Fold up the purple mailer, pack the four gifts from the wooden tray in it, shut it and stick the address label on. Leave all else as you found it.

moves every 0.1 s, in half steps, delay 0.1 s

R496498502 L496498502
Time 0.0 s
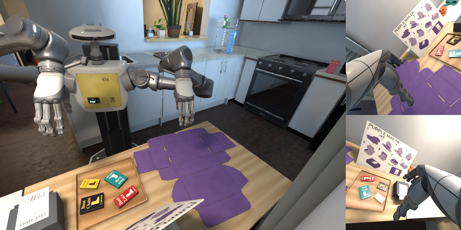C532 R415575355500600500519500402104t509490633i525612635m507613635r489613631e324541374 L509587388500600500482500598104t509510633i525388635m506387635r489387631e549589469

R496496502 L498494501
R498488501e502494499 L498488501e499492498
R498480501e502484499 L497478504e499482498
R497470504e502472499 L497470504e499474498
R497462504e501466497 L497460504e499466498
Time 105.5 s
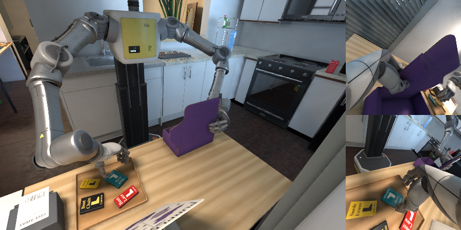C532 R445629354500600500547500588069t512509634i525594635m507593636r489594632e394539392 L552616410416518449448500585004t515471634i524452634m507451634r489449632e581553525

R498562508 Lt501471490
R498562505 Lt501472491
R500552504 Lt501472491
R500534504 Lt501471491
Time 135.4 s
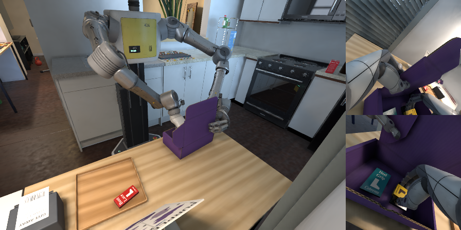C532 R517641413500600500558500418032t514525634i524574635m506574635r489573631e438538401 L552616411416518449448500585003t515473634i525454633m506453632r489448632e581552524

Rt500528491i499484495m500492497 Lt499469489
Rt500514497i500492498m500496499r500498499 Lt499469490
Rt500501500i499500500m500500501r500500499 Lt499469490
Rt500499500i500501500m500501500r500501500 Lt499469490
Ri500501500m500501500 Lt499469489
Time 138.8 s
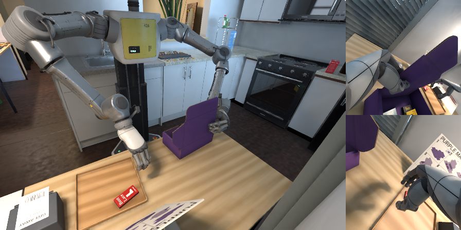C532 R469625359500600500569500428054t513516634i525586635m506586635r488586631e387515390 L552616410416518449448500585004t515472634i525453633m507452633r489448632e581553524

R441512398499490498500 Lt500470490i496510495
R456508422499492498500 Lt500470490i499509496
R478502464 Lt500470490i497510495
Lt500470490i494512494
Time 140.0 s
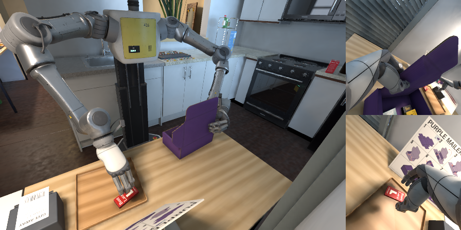C532 R459628340501600500561500421066t512510634i525592635m506592635r488593631e383519391 L552616410416518449448500585003t515472634i525453633m507452633r489448632e581552524

R503508496498564501500t498489500i500511500m500511500r500511500 Lt500470490
R499508498499564503500t498489500i500510500m500511500r500510500 Lt500470490
R499508498499564503500t499493500 Lt501470490
R501508497499564503500 Lt501470490
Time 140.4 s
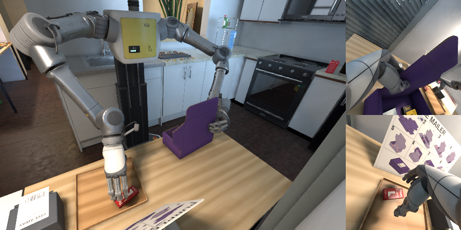C532 R459630338501600500520500402094t510496634i525606635m506606635r488606632e391519390 L552616410416518449448500585004t515472634i525453633m507452633r489448632e581552524

R500508496499564503500r500501500e562518501 Lt501470490
R501506497498564501500e569514502 Lt501470490
R501506497498562501500 Lt501470490
R501506497499562503500 Lt501470490i495512494
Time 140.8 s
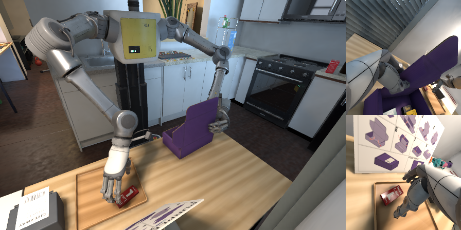C532 R459632337501600500476500403097t509494634i525607635m506608635r488608632e401522390 L552616410416518449448500585004t515472634i525453633m507452633r489448632e581552524

R501508497501564502500 Lt501470490
R501508497501564502500 Lt501470490
R501522497498548501500 Lt501470490i497511494
R500544500499524503500e548552518 Lt501470490i497510495
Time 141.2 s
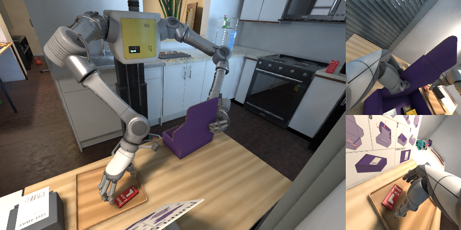C532 R459634336501600500437501422097t509494634i525607635m506608635r488608632e411527391 L552616410416518449448500585004t515472634i523452633m507452633r489448632e581552524

R499552503e536552517 Lt501470490
R499544503e526544515 Lt501470490i496511494
R496528502 Lt501470490i494512493
Lt501470490
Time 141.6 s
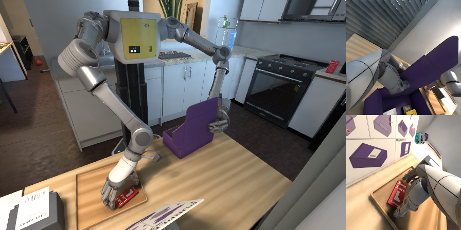C532 R460644336500600500433500426097t509494634i525607635m506608635r488608632e418536394 L552616410416518449448500585004t515472634i525453633m507452633r489448632e581552524

Lt501470490i496511494
Lt501470490i497510495
Rt500499500i500499500m500499500 Lt501470490
Rt500503500i500495500m500496500r500497500 Lt501470490i496511494
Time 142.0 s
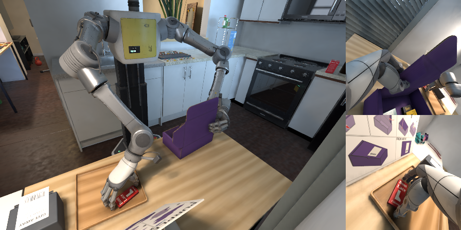C532 R459645336500600500433500426097t509494634i525607635m506608635r488608632e418537394 L552616411416518449448500585004t515472634i526453633m507452633r489448632e581552524

Rt501504500i500494500m500494500r500496500 Lt501470490i493513493
Ri500494500m500494500r500496500 Lt501470490
Rt501503499i500494500m500495500r500496500 Lt501470490i496511494
Rt501504500i500494500m500495500r500496500 Lt501470490
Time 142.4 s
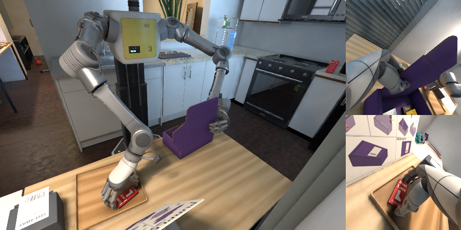C532 R459645336500600500433500426087t510498634i525600635m506602635r488604632e418537394 L552616410416518449448500585004t515472634i524453633m507452633r489448632e581552524

Rt501505500i500494500m500495500r500496500 Lt501470490
Rt500501500i500499500m500495500r500495500 Lt501470490i497511495
Rt500502500i500498500m501500500r500495500 Lt501470490
Rt501515501i500492501m500497500r500493500 Lt501471490
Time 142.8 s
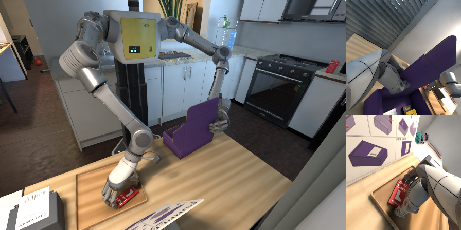C532 R459645336500600500433500426083t510499633i525597635m506597635r489598631e418537394 L552616410416518449448500585004t515472634i524452634m507452633r489448632e581552524

Rt502528500i499485500m500494500 Lt501470490i496512494
Rt502536498i499480499m500490499 Lt501470490
Rt502534498i499479499 Lt501470490
Rt502534498i499478499m500488499r500498500 Lt501470490
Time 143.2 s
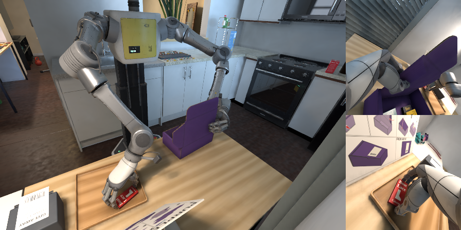C532 R459645336500600500433500426079t511503634i525597635m507598635r489592631e418537394 L552616410416518449448500585003t515472634i524453633m507452633r489448632e581552524

Rt502533497i498478499 Lt501470490
Rt502533497 Lt501470490
Rt502533497 Lt501470490
Rt502533497 Lt501470490
R499480503t502533497 Lt501470490
R499452503t502533497 Lt501470490i496511494
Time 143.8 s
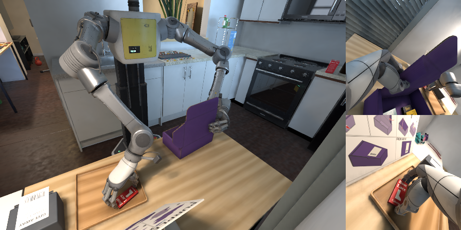C532 R459645336500600500433500426078t511503634i525597635m507597635r489591631e418537394 L552616410416518449448500585003t515472634i524453633m507452633r489448632e581552524

R504424512499484498500t502533497 Lt501470490
R512408530500460500500t502533498e454414482 Lt501470490
R523416556500442500500t502533498e456412485 Lt501470490
R534438577502434499500t502533497 Lt501470490
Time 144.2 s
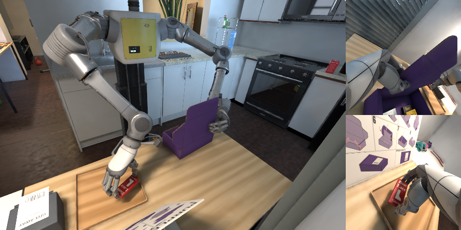C532 R461629339500600499447499415078t511503634i525597635m507597635r489591631e412525391 L552616410416518449448500585004t515472634i525452633m507452633r489448632e581552524

R544466590503432501500t502533497 Lt501470490
R550482598503432501500t502534497m499489499 Lt501470490
R551490604503432501500t502533497e494486501 Lt501470490
R552492606502432499500t502533497e500486500 Lt501470490
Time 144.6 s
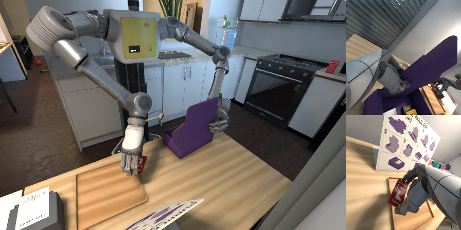C532 R471622358500600499491499400078t511503634i525597635m507597635r489591631e405515390 L552616411416518449448500585004t515472634i525452633m507452633r489448632e581552524

R552492606502432499500t502533497e502490499 Lt501470490
R552490606502432499500t502533497e504496500 Lt501470490
R552492606502434499500t502533497e514498501 Lt501470490
R555494602502438499500t502533497e523498501 Lt501470490
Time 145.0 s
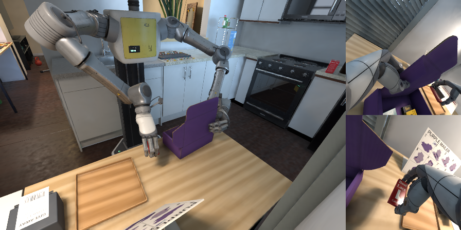C532 R481621379500600499538499407078t511503634i525597635m506597635r489591631e405512390 L552616411416518449448500585004t515472634i525452633m507452633r489448632e581552524

R571494596503454501500t502533497e550504505 Lt501470490
R593496584t502533497e586512513 Lt501470490
R609500580502494499500t502533497e611516520 Lt501470490
R613498576t502533497e615518529 Lt501470490
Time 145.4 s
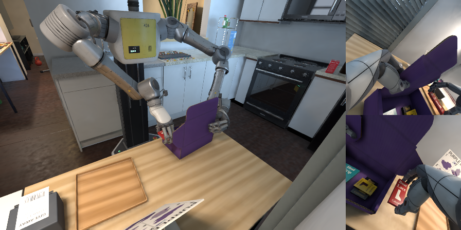C532 R497620397500600500560500420078t511503634i525597635m506597635r489591631e415513391 L552616410416518449448500585004t515472634i525452633m507452633r489448632e581553524

R594512566t502533497e601526532 Lt501470490
R562538548t502533497 Lt501470490
R530558527t502533497 Lt501470490
R509570509t502533497e518564513 Lt501470490
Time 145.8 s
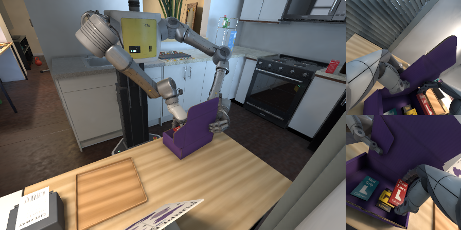C532 R515625408499600500560500420078t511503634i525597635m506597635r489591631e435518397 L552616411416518449448500585004t515472634i525452633m507452633r489448632e581553524

R498566501t502533497e510558510 Lt501470490
R496550500t502533497 Lt501470490
R496528502t502533497 Lt501470490
R496512502t501533497 Lt501470490
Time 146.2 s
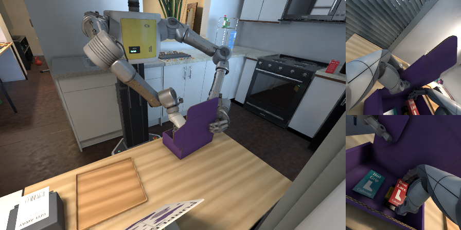C532 R515637409500600500560500420078t511503634i525597635m506597635r489591631e438529399 L552616410416518449448500585004t515472634i525452633m507452633r489448632e582553525

Rt501533497 Lt501470490
Rt501533497 Lt501470490
Rt501533497 Lt501470490
Rt501533497 Lt501470490
Rt501533497 Lt501470490
R495498498t501533497 Lt501470490
Rt501533497 Lt501470490
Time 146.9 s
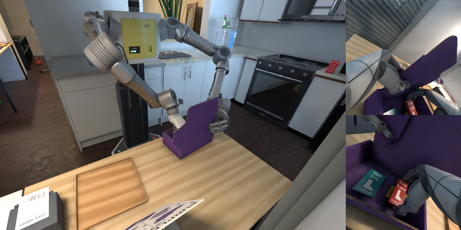C532 R515638409500600500560500420078t511503634i525597635m506597635r489591631e438531400 L552616411416518449448500585004t515472634i525452633m507452633r489448632e582553525

Rt501533497 Lt501470490
Rt501533497 Lt501470490
Rt501533497 Lt501470490
Rt501524500i499485500m500492500 Lt501470490
Rt500507500i500496500m500498500 Lt501470490
Rt500499500i500501500m500501500 Lt501470490
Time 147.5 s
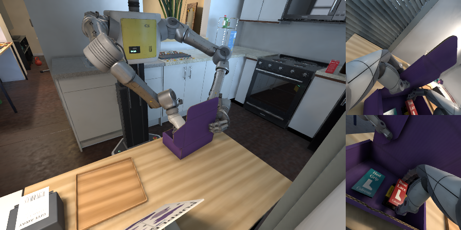C532 R515638409500600500560500420078t511503634i525597635m506598635r489591631e437531399 L552616411416518449448500585004t515472634i525452633m507452633r489448632e582553525

Rr500501500 Lt501470490
Rm500501500r500502500 Lt501470490
Rt500501500i500501500 Lt501470490i496512494
Rt500498500i500503500m500503500r500504500 Lt501470490
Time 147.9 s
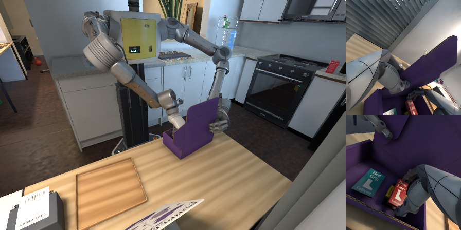C532 R515638409500600500560500420083t510500634i525599635m506599635r489591631e437531399 L552616411416518449448500585004t515472634i525452633m507452633r489448632e582553525

Rt499495500i500507500m500506500r500508500 Lt501470490
Rt499496500m500505500r500511500 Lt501470490i498511495
Rt500499500i500503500r500510500 Lt501470490
Rm500502500 Lt501471490
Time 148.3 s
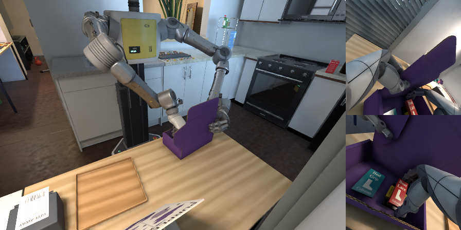C532 R515638409500600500560500420093t510496633i525605635m507604635r489600632e437531399 L552616411416518449448500585004t515472634i522452633m507452633r489448632e582553525

Rt500502500i500499500 Lt501471490i499510495
R497494499 Lt501471490
R497476499 Lt501471490i500509496
R496454500 Lt501471490i502508496
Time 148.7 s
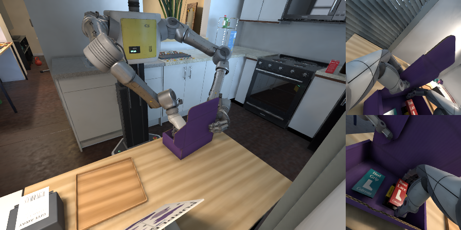C532 R515638409500600500560500420091t510497634i525605635m507605636r488605632e437531399 L552616411416518449448500585004t515472634i520452633m506452633r489448632e582553525

R487430500e490444490 Lt500471491i500509496m498512492
R471422497e478430484 Lt500471490i496511494
R445434477m500500499e454438477 Lt500471491i497511495
R431460464m500499500e437458475 Lt500471490i499510495
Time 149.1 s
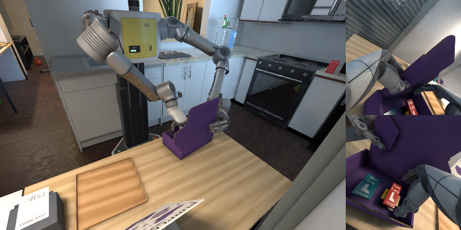C532 R513626408501600499560499420091t510498634i525605635m507606635r488606632e434520397 L552616410416518449448500585004t515471634i522451634m506452633r489448632e581552524

R450480470e454478482 Lt500471490i496511494
R478494489 Lt501470490i495511495
R496500500 Lt501469490
Lt500470490i497510495
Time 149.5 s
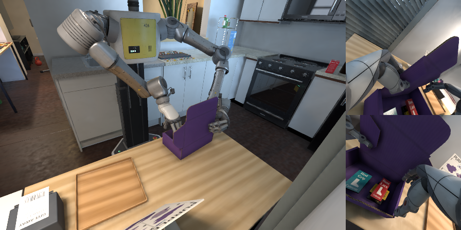C532 R503621403500600500560499420091t510498634i525605635m507605635r489606632e425515394 L551616410416518449448500585004t515472634i523452633m506452633r489448632e581553524

Rt500502500i500499500 Lt500470490i499509496
R473498483t501505500i500495500m500496500r500497500 L496498502t500470490i497510495
R436496457t501508500i500492500m500493500r500493500e438494486 L496502502t500470490i494511494
R411496439t502510500i500490500m500490500r500490500e410486480 L496504500t501470490
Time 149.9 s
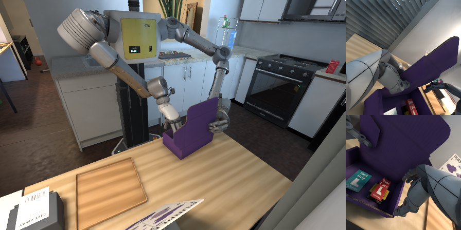C532 R502621402500600500560500420087t510500634i525603635m507604635r489605632e423515393 L552616411416518449448500585003t515472634i526453633m506452633r489448632e581553524

R405496437t502510500i500490500m500489500r500489500e406486485 L494504501t501470490
R428496441513498486500t501505500i500494500m500490500r500489500e390498489 L493508504t501470490i496510495
R462488446529494469500t501505500i500495500m500495500r500496500 L493510504t501470490
R481484447538494457500t500502500i500498500m500500499r500497500 L493512504t500470490
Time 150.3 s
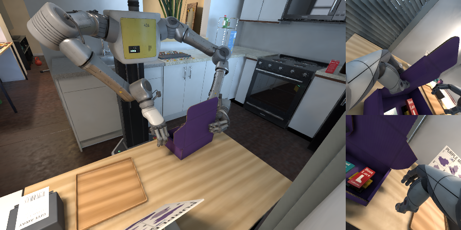C532 R486620390503600502561500420064t512511634i525591635m507591635r489592632e403513390 L552617411416517449448500585004t515472634i524452633m506452633r489448632e581553524

R486484448543494452500t500509500i499494500m500499500 L493516504t500471490i496511494
R489486449544494451500t500501500i500499500 Lt500471490
R493488449544494451500t500504500i500498500 Lt503469489i495513493m499506497
R503494451542494451500t500497500i500501500m500499500 Lt503469489
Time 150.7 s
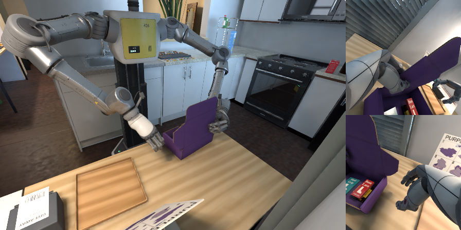C532 R484617381531590530565503424055t513517634i525586635m506589635r489589632e379523392 L552617411416517448448501585004t515471634i524452633m506452633r489448632e581554524

R513500452542494451500i500501500 Lt503469489
R524506456543494450500 Lt503470489
R528508455543496450500 Lt503470489
R530508459543498450500 Lt503470489
